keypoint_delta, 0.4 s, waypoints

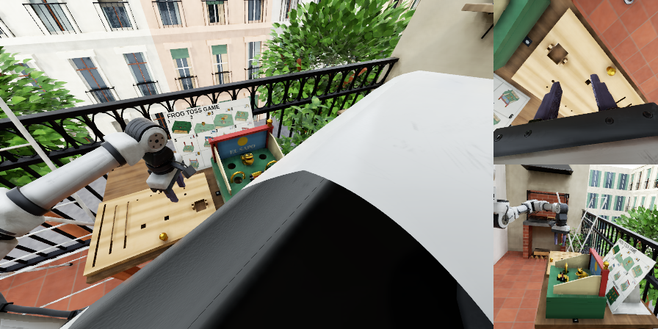R -222 447 301, 0 100 0, -14 0 -99, 46. Base. Camera 647, 0 73 68, 100 0 0

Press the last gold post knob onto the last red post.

R430540431499500498501500498 B500500500
